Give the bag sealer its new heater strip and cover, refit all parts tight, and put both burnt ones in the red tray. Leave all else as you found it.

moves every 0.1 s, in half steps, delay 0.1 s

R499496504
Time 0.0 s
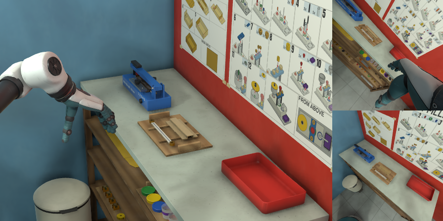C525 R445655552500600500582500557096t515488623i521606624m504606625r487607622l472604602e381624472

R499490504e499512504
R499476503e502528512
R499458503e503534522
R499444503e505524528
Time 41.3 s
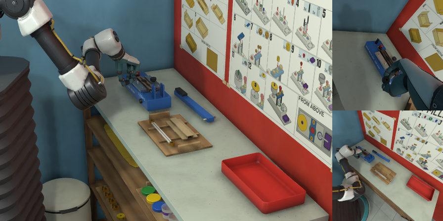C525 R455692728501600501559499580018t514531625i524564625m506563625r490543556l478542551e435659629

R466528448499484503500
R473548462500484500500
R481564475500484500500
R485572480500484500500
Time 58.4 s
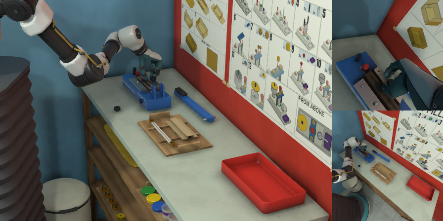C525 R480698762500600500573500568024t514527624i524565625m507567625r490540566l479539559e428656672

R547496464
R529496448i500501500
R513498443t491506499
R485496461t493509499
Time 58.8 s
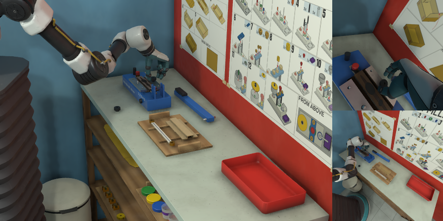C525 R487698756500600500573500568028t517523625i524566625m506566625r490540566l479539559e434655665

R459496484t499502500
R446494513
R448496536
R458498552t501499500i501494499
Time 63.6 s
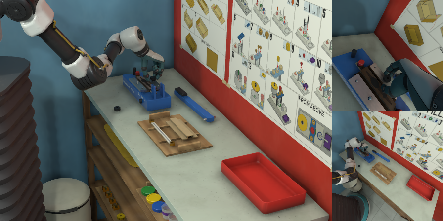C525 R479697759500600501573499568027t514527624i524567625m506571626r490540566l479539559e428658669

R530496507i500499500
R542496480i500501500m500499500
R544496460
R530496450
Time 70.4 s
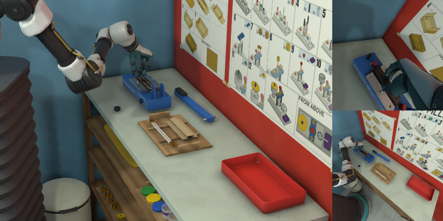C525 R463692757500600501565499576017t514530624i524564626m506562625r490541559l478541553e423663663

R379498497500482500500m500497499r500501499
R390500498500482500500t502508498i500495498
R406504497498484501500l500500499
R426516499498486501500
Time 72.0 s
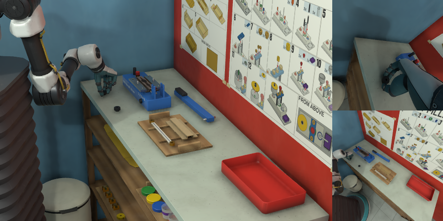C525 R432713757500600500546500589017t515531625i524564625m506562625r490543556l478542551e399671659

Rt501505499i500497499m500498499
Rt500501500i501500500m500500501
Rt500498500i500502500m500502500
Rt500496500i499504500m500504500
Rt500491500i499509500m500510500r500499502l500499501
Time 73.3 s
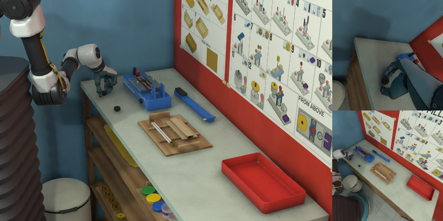C525 R432713757500600500546500589036t515521625i524572625m506573625r490540566l478539559e399671659

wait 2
R499478498
R499458498l501500500
R500444500
R498448501
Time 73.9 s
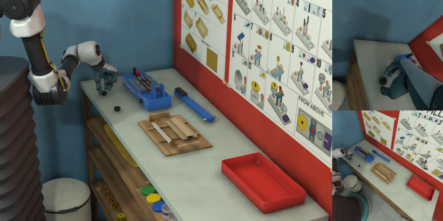C525 R432708757500600500546500589036t515521625i524572625m506573625r490540566l479539559e399671659

R498466501
R497482499
R497494499
hold
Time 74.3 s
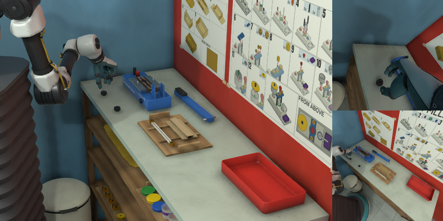C525 R432704757500600500546500589036t515521625i524572625m506573625r490540566l479539559e400671660

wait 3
Rt500497500i500505501m500496498
Rt499487501i497516502m499483487
Rt500475500i495526500m499472467
Rt500472498i493526497m500478459
Rt500480497i494517496m501490466
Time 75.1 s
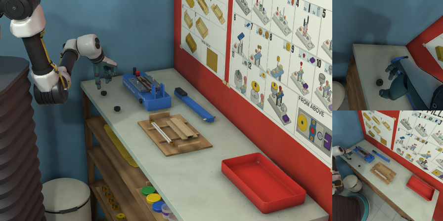C525 R432704757500600500546500589053t515503626i520594627m505548600r490540566l479539559e400671660

Rt500490498m501498486
Rm500499494
Rm500500497
hold
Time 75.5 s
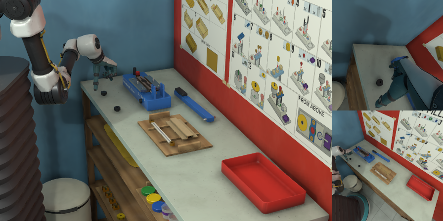C525 R432704757500600500546500589071t515488623i515606623m506543576r490540566l479539559e400671660

hold
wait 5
R511482494500504500500t500506501i500488502
R525466488499508498500t500511501i500482502
R544446479499514496500t500514501i500484501
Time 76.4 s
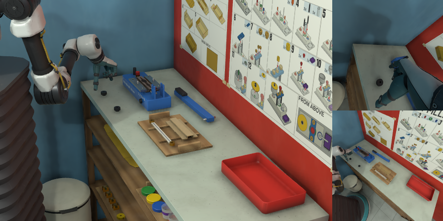C525 R433702756500600500547500588064t515492624i515598625m506543574r490540566l479539559e402671659

R553438474497518497500t500512500i500488500
R558436471497518497500t500512500i500488500
R560444470497518497500t500512500i500488500
R563462469497518497500t500512500i500488500
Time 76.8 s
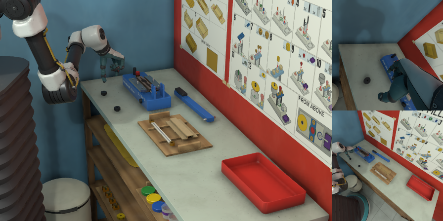C525 R443692752502600499556500583038t515508624i515580625m506543574r490540566l479539559e411669658

R571478466497518497500t500511500i500490500
R584490460497520497500t500509500i500495500
R595496455496522495500t500505500i500499500
R602498452496524495500i500494499m500500499r500500499
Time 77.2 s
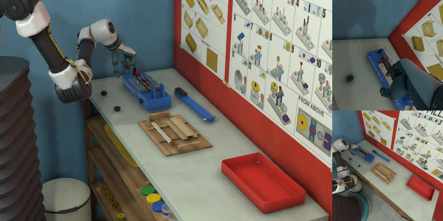C525 R458688745504600496566500575020t515521624i515570626m506543574r490540566l479539559e425664653

R602496452496524495500t500503500i499498500m500501500r499500500
R595496455497522497500t500503499i500496499r500500499
R584498460497520497500t501509498i501493498m500500498r500500498l500500498
R560508472499514496500t500502500i500499500m500500501r501500500l500500501
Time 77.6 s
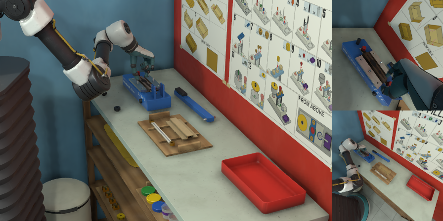C525 R477688736505600493576501565015t515525624i515566625m506544574r490540566l479539559e439656645

R538516481499510496500t500505500i500496500m500500499r500500499l500500499
R516516491t499498501i499505501m500500501r500500501l500500501
Rm500500501
R498498501500500500500
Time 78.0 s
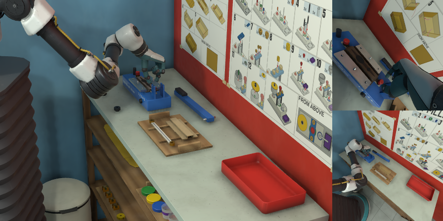C525 R484691733506599492580500560011t515528624i515565625m506543573r490540565l479539559e441655644

hold
Rt500499500
R498502501
R499512498
R499520498
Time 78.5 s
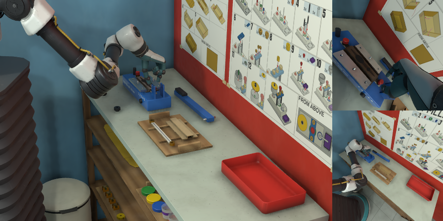C525 R484692733506600492580500560014t515526624i515568625m506543574r490540566l479539559e441655644

R499522498
R498522501
R498522501
R498518501
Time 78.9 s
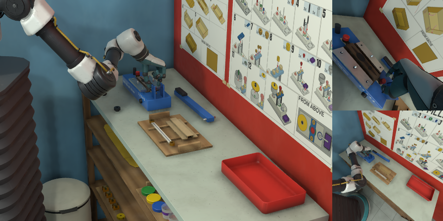C525 R484696733506599492580500560014t515526624i515568625m506543574r490540566l479539559e439657644

hold
hold
hold
Rt500505500i500496500
hold
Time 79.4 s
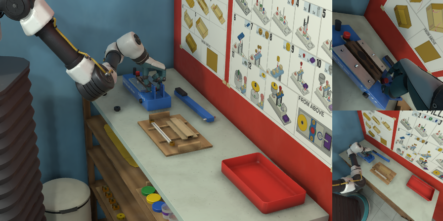C525 R484698733506600492580500560014t515526624i515567625m506543574r490540566l479539559e438657644

Rt500505500i500496500
Rt500504500i500496500
Rt500504500i500496500
Rt500499500i500495500
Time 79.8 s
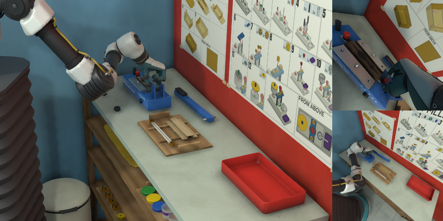C525 R484698733506600492580500560006t515532624i515562625m506543574r490540566l479539559e438657644

Ri500495500
Rt500504499i500497499
Rt501510498i501493497m500500498r500501498l500500499
Rt501513497i502490496m500500497r500500497l501500497
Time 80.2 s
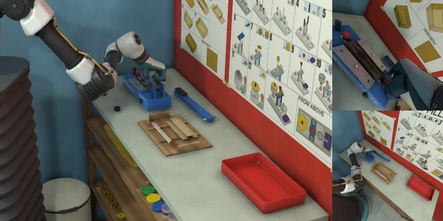C525 R484698733506599492580500560004t515532624i516559625m506543574r490540565l478539559e438657644

Rm500500497r500500497
Rt501512497i502489497m500500497r500500497l501501497
Rm500500497r500500497
Rt501512496i501489496m500500497r500500497l500500498
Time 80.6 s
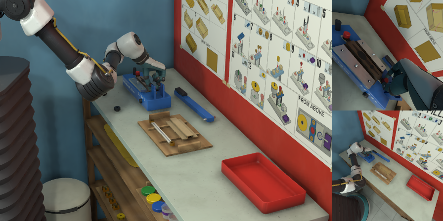C525 R484698733506600492580500560003t515533625i516559625m506544570r490540561l479540555e438657644

Rm500500497r500500497l500500498
Ri502488496m500500497l500500498
Rt501513496m500500497r500501498l500501498
Rt502517494i503485494m500500497
Rt504529487i505473486m500501498r499502499l500501499
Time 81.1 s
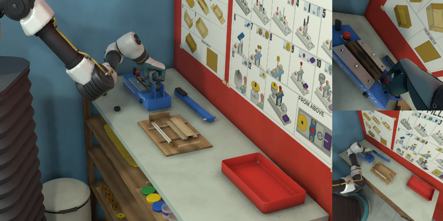C525 R484698733506599492580500560003t515533624i516559625m507544566r491541558l479541553e438657644

Rt506540479i508463478
Rm500501499r499501499
Rt506540478i508464478r500501499l500500499
Rm500500499
Rr500501499
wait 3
R498492501
hold
hold
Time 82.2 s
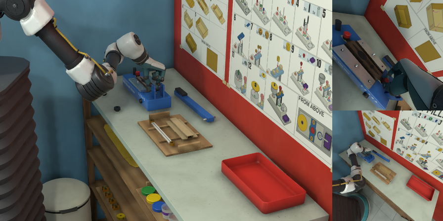C525 R484699733506599492580500560002t515534624i516558625m507545563r490543556l478541551e438657644

R499492498510500505500
R501492496520500510500
R503492495527500512500
R501492496529500512500
R501490496526500510500
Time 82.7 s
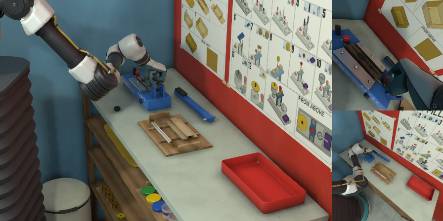C525 R484699733501600504580497560002t514534624i516558625m507545563r490543556l478541551e444653636

R498492494522500510500
R499496496515500508500
R497498499513500506500
hold
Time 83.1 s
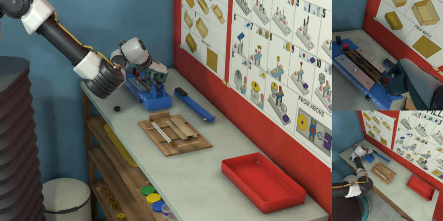C525 R484697732496598517580493559002t514535624i516558625m507545563r490543556l478541551e448648630

hold
hold
hold
hold
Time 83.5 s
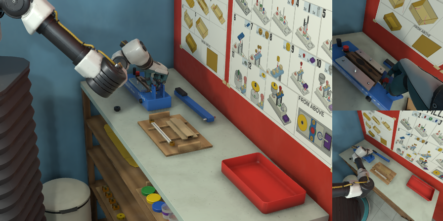C525 R484697732495598520580493559002t513535624i516558625m507545563r490543556l478541551e449647629

Rt507534483i506470484m500500499l500501500
Rt507528488i505475489
Rt506524490i504479491
Rt505521492i503481493
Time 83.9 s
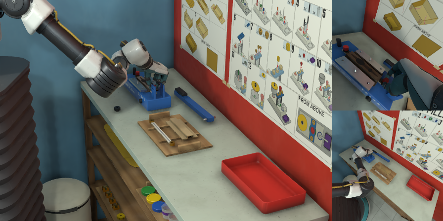C525 R484697732495598519580493559002t515535624i516559625m507545562r490543556l478542551e449647629

Rt503519493i503483493
Rt502517494i503484494
Rt502516495
R498490501t501515495i502486495
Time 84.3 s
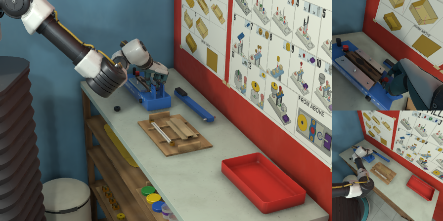C525 R484697732495598519580493559002t516535624i516560625m507545562r490543556l478542551e449647629

R498478501t501515495
R496466499i502487495
R493462498t501514495
R486464490
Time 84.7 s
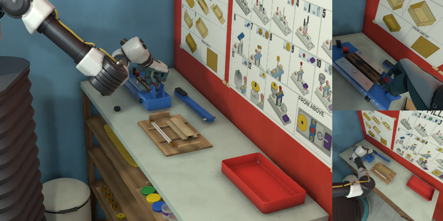C525 R484694732494598520580493559003t516535624i516560625m507545562r490543556l478542551e452643628

R476470478497500499500
R461478464497500497500
R449488453496502495500t500513496
R443504447494502494500
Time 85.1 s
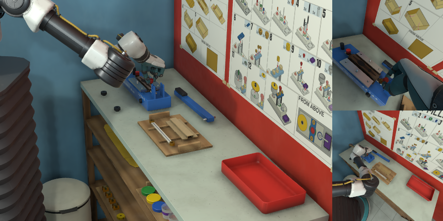C525 R480689727496598518580492559002t516535624i516560625m507545562r490543556l478542551e458634622

R443520449494502494500
R449540453494502494500
R455558458494502494500
R456570462494502494500
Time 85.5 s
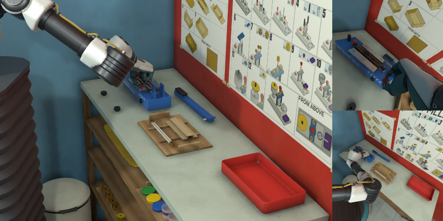C525 R470694718500599515581491558003t516534624i516560625m507545562r490543556l478542551e450641615

R457574464494502494500
R463566470496502495500
R474554477496502495500
R486542488
